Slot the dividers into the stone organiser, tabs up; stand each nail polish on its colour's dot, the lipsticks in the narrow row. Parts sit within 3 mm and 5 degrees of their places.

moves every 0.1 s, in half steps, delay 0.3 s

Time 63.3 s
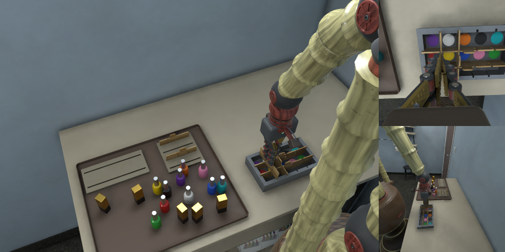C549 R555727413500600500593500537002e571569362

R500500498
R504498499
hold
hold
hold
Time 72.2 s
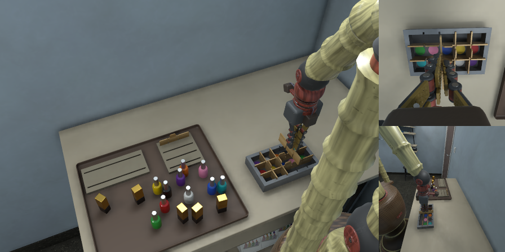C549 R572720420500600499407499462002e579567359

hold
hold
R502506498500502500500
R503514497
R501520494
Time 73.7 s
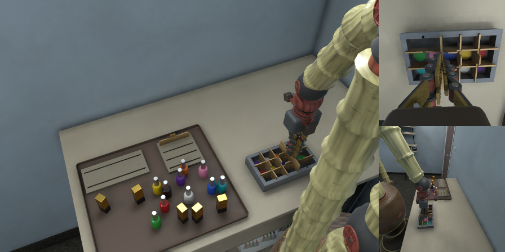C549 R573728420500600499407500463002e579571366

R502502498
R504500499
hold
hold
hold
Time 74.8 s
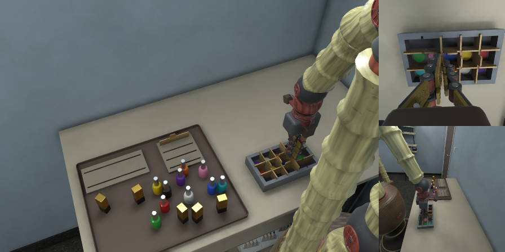C549 R573730420500600500407500463002e579572367

R503510497
R500504498
R500500498
hold
R502500498
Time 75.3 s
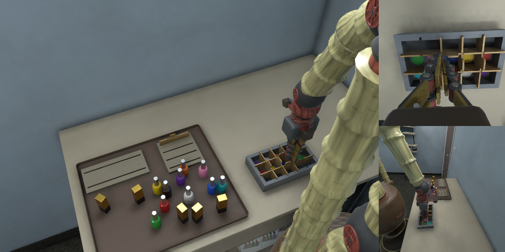C549 R573734420500600500407500463002e578574370

hold
hold
R502500498500500500510
R502500498500500500507
hold
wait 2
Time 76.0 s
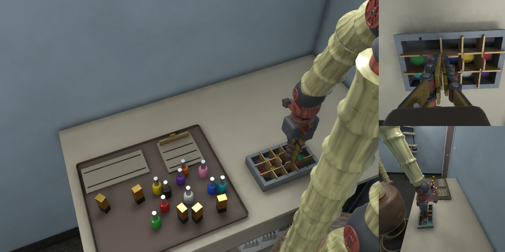C549 R573734420500600500407500463002e578574370

hold
hold
hold
R501482496
R496464499500500500503
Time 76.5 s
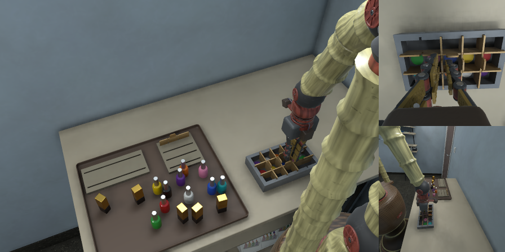C549 R573734420500600500407500463013e578574370

R474444507502494500500
R448438513500484500500
R419450523500472500500
R401470529498462500500
R391486531498454502500
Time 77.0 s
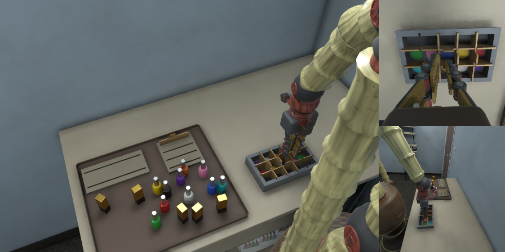C549 R570727421500600500408501461013e578571366

R389490531500448502500
R391494531500442502500
R391494529500438502500
R391496529499436504500
R389498531499436504500
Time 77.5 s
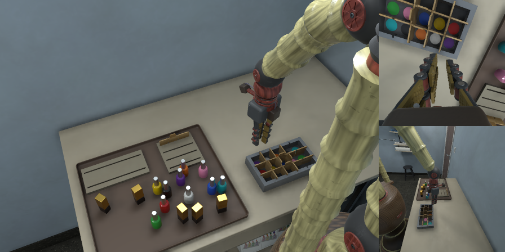C549 R544721428502600500429501430016e567571366

R391498531500436502500
R391498531500436502500
R391498531502438502500
R391500531501440504500
R391504531500444502500
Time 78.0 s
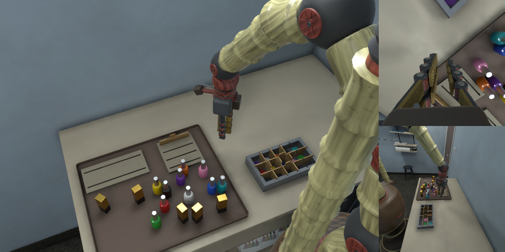C549 R516721436502600499476500403016e554576372

R393510530500450502500
R395520528500458502500
R405528524502466502500
R434534518502478502500
R465532509502488502500
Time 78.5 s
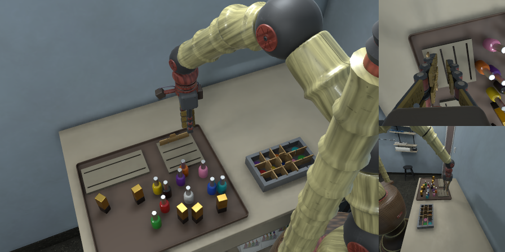C549 R489722444501600499524499403016e539586379

R491518502
R500504498
hold
hold
hold
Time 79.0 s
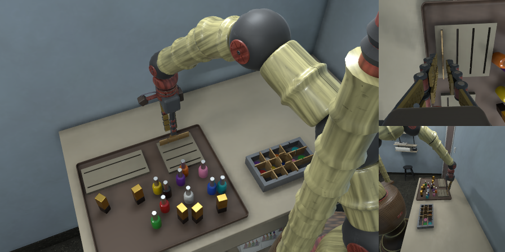C549 R476729447501600500537499407016e529596384

R500510498
R500522498500500502500
R501530496
R502524498500500500484
R503512497
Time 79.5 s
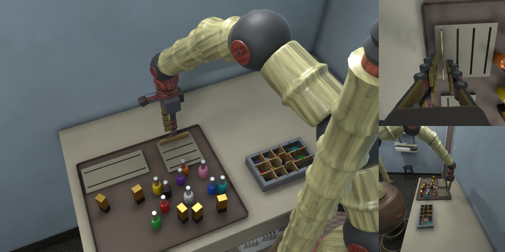C549 R476731447501600500537500407016e529596384

hold
hold
R502496498
Re491500512
hold
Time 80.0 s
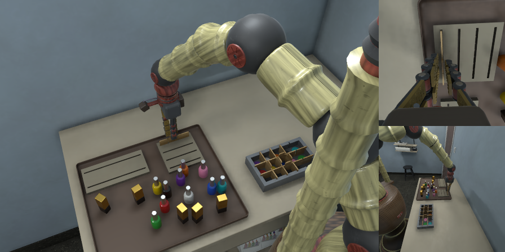C549 R476736447501600500537499407008e528600385

hold
hold
R502488498
R502478498
R502460498
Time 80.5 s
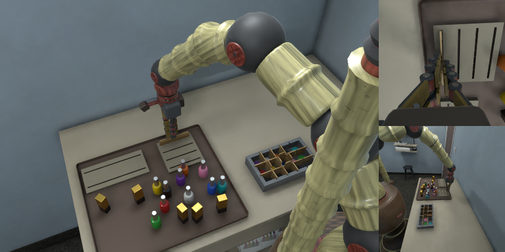C549 R476736447501600499537499407002e527599386

R505446497
R520426494500496500500
R543418489500490500500
R571426483500480502500
R595446478498470500500
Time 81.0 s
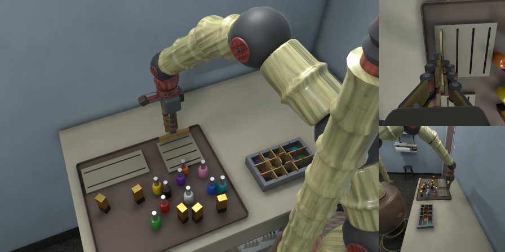C549 R477728447500600500537500407002e529595384

R608468475498462500500
R612480476498456498500
R613490472500452498500
R610492473500448498500
R613496472500444498500
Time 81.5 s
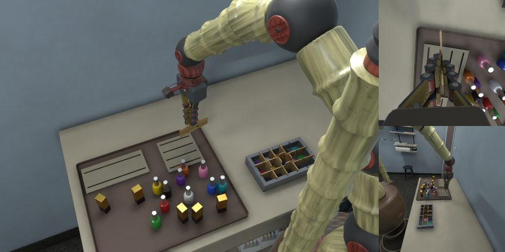C549 R497715443499600500558500418002e543581376

R612496474500442498500
R615498472500442498500
R613496472500442498500
R613498472500442498500
R612498474500442498500
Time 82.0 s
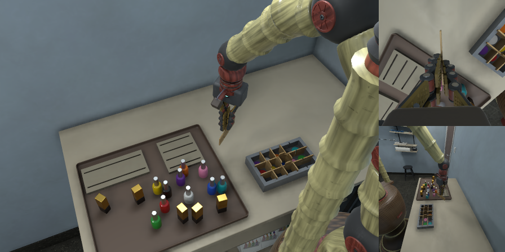C549 R525714436499600500589501454002e557572370

R612498474500444498500
R615500472499446496500
R613506472501452496500
R612510474500456498500
R608520475500462498500
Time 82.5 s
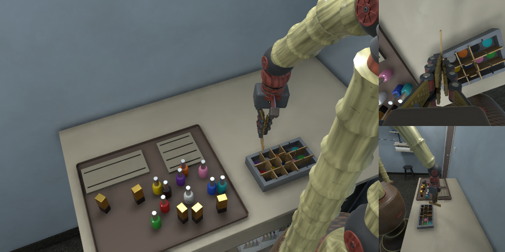C549 R553714430498600500600502502002e571567364

R599528477500470498500
R569534483499480496500
R539532490
R515520497500496498500
R504508499
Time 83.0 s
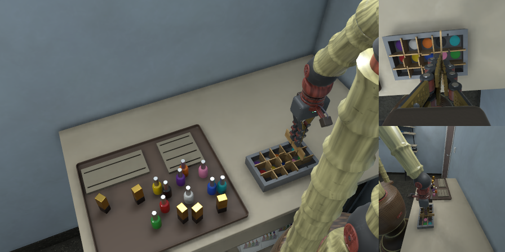C549 R579719424498600500594502534002e581567361

hold
hold
hold
R503502497502500498500
R501510496504498499500
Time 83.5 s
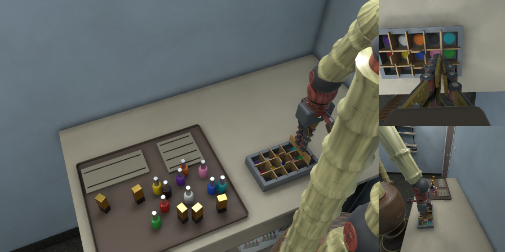C549 R582723423499600500593501537002e583569364

R501516494
R501516496
R502510498
R502504498
R504500501
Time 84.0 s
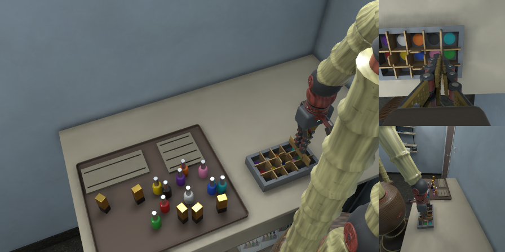C549 R582726423500600502592499538002e583569365

R506500501
R506500499
R503502495
R499502494
R497504495
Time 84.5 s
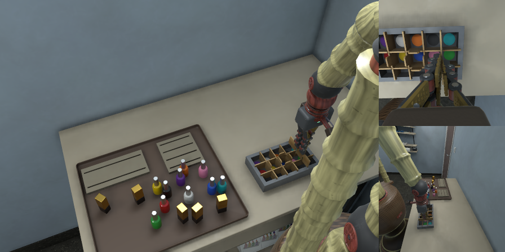C549 R582727423499600502592500538002e583570366

R498504498
R502506498
hold
R502504500
hold
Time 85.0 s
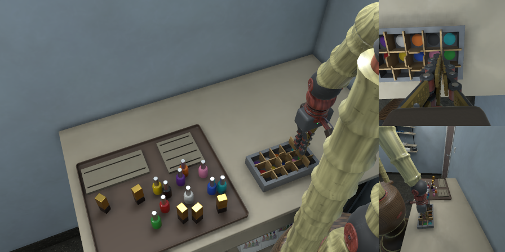C549 R582727423500600503593499538002e583570366

hold
R502498498498502500500
R503496497496502499500
R503496497494502499500
R503496497494502499500
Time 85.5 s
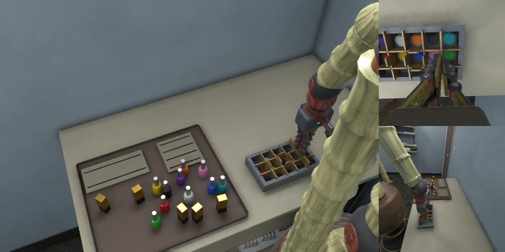C549 R582728423500600502593500538002e583570367

R502496498496502499500
R502498498496502499500
R500500498498500498500
R500500498498496498500
R500502498498496500500
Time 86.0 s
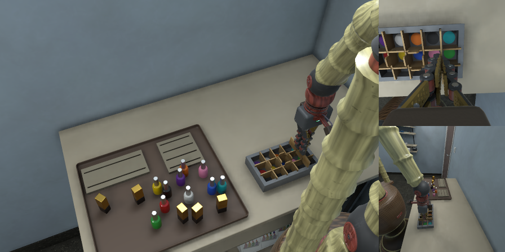C549 R582728423500600498593500536002e583571368

R502502500498500500500
R502502500498502500500
hold
hold
hold
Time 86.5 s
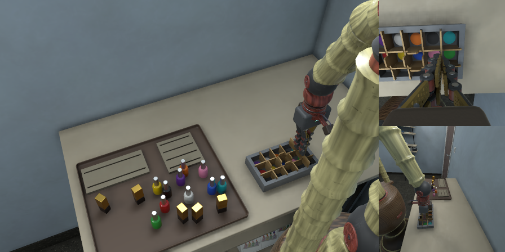C549 R582729423502600496593500537002e582572370

R500500498
R500504498
R500512498
R502514498
R502516498
R502514498
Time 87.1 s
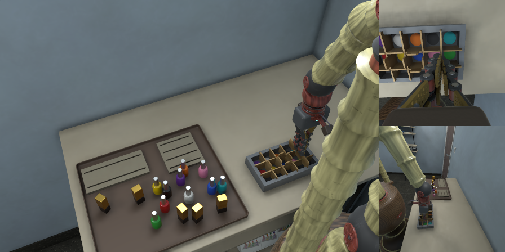C549 R582729423502600496593500537002e582572371

R502512498
R502506498
hold
hold
R500500498500500500510
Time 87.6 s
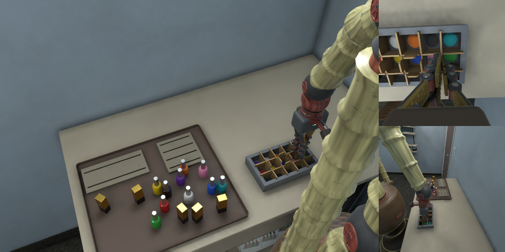C549 R582734423502600496593500537002e582575374

R500500498500500500507
hold
hold
hold
hold
hold
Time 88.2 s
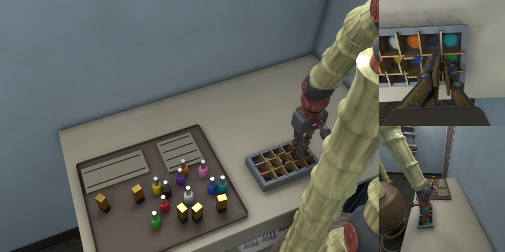C549 R582734423502600496593500537011e582575374

hold
R502482498
R497462497502496500515
R470442487502488502500
R441436472500476502500
R414448463500460502500
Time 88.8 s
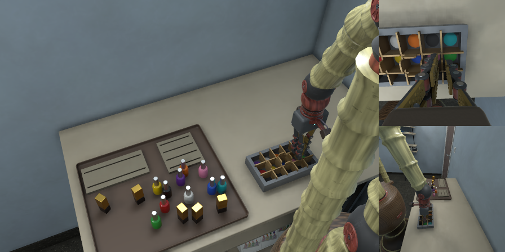C549 R582732424502600496593500537013e582575374

R400466459502446502500
R393482458499434504500
R393490458499428504500
R395494458499426506500
R395498454501424506500
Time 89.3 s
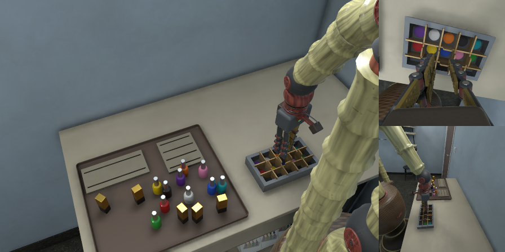C549 R563721416502600498577500564028e576567360

R393498454501426504500
R393500454501428504500
R393504456501436504500
R399508457499446504500
R423512467499462504500
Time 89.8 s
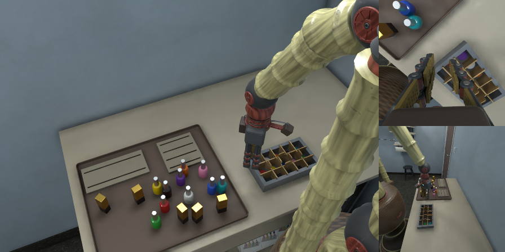C549 R537720406502600500524500597028e565566354

R450512477499478504500
R478508487
hold
hold
hold
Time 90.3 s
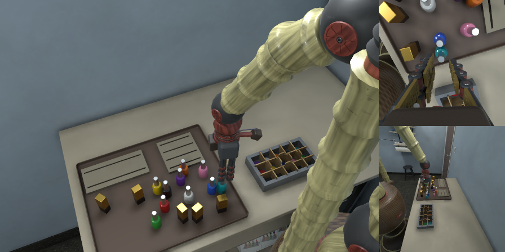C549 R517723398501600500489500599028e555568352

hold
R500514498
R502528498500498500500
R502536498
R502528498
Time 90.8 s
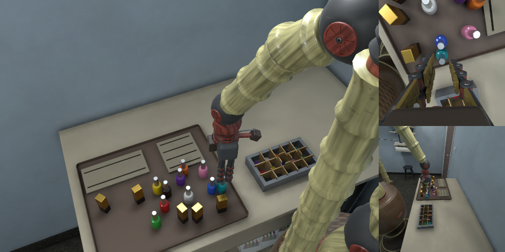C549 R517723398500600500489500599028e555568353

R503516497
hold
hold
R502498498502500500480
hold
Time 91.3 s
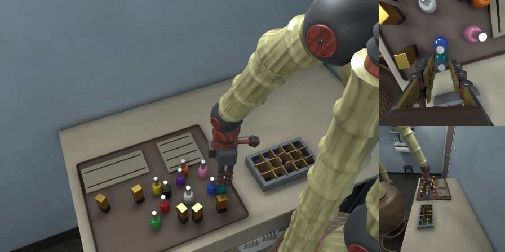C549 R517730398500600500488500599028e551572357

hold
R500496498
hold
hold
hold
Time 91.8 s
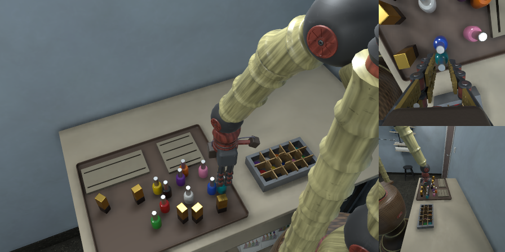C549 R517731398500600500488500599021e551572357

hold
R502494498500500500494
R502488498
R502480498
R502464498
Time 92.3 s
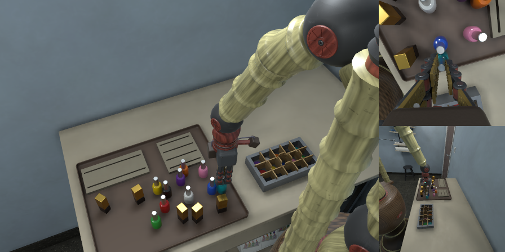C549 R517730398500600500488500599012e551572357

R504448499
R521432509
R543428520
R568438536
R586458546
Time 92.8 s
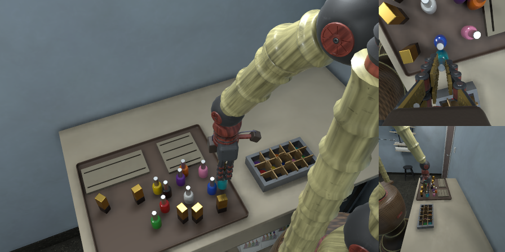C549 R517723398500600501488499599012e554569353

R597474552
R601486553
R601492553
R599494551
R601496551
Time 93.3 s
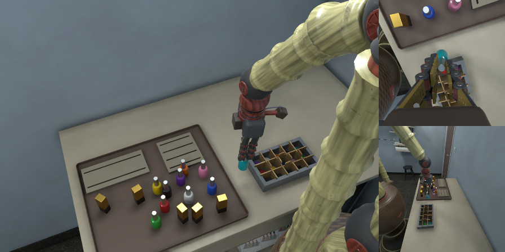C549 R536711408498600500488500599012e567563349

R601498551
R601500553
R601502553
R599504551
R594506547500500498500
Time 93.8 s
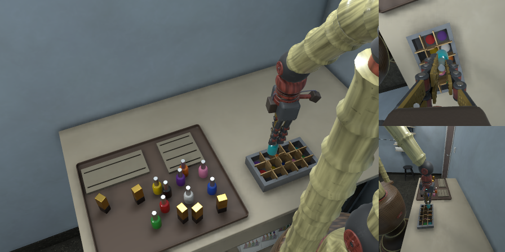C549 R560711421498600500488500599012e575563354

R572510536
R548512523
R523508507
R508500502
hold
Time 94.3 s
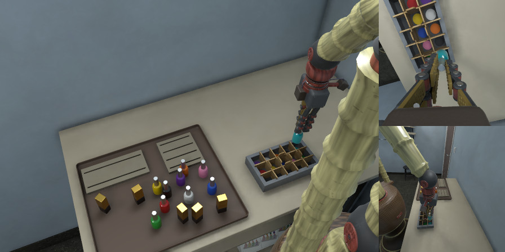C549 R582713434499600499488500599012e583567364

hold
hold
R500512498
R499528496
R499544494
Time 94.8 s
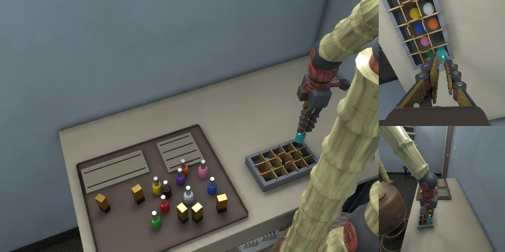C549 R582714434499600500488500599012e583567365

R501550496
R503548497
R502538498
R502522498
R501512496500502500510
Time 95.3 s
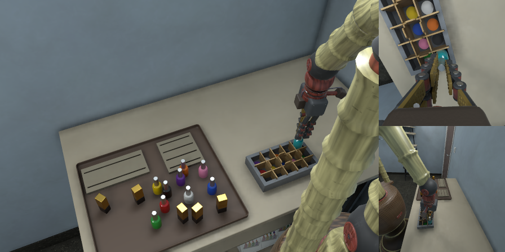C549 R582723434499600499488501599012e583571370

hold
R501502496500500500500
hold
hold
R502496500
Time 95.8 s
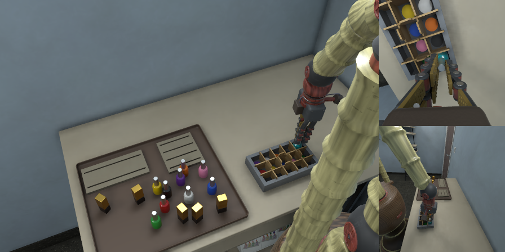C549 R582728434500600500489500599015e583574374

hold
R502496498
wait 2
R500480498
R493462496500500500506
R463448490
R429452478
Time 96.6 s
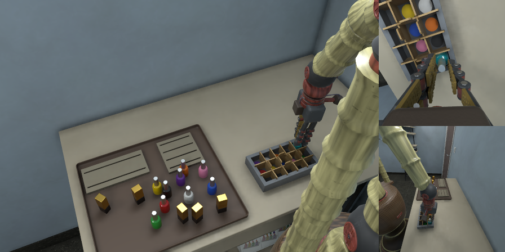C549 R582729434499600500488500599022e583574374

R402462472
R390476469
R388486469
R388492469
R390494469
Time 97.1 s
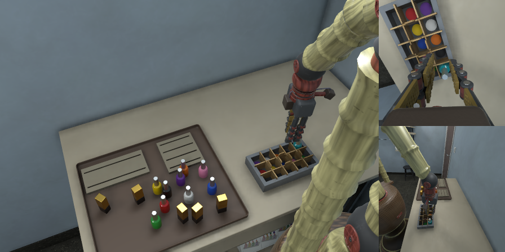C549 R570719431500600500488500599028e578569366

R388498469
R388498469
R388500469
R388500469
R388506467
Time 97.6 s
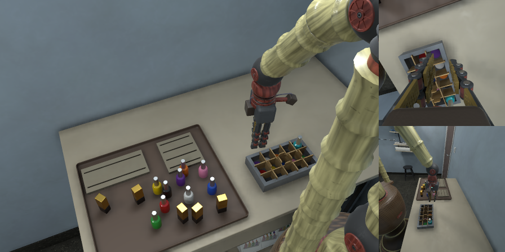C549 R542717423501600500488500599028e566568362

R390512469
R398516471
R425522479
R456524486
R483516494
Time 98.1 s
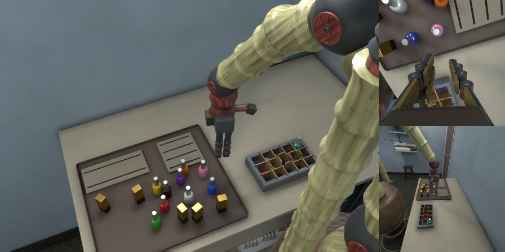C549 R513719416501600500488500599028e553571361

hold
Re492494510
R503496497
hold
hold
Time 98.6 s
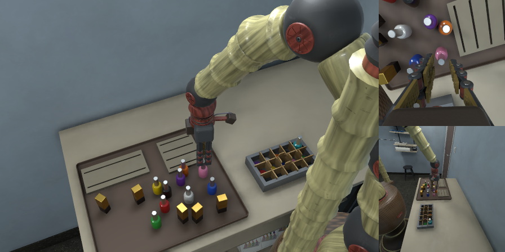C549 R502723413500600500488500599028e546574362

R502512498
R502526498
R503534497
R500528498
R503516497
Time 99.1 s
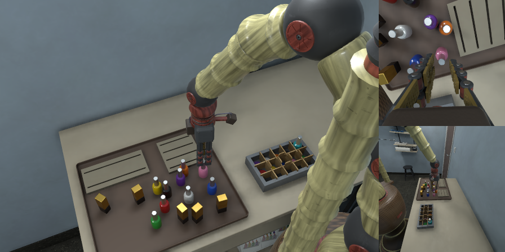C549 R502724413500600500488500599028e545574363

hold
R502496498
R502496498502500500480
hold
hold
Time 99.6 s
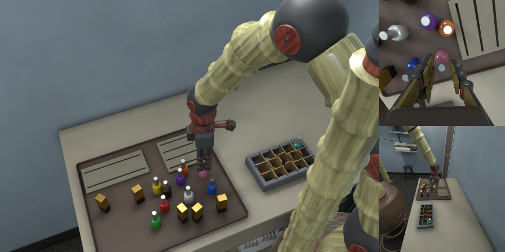C549 R502730413500600499488501599028e543577366

hold
hold
hold
hold
hold
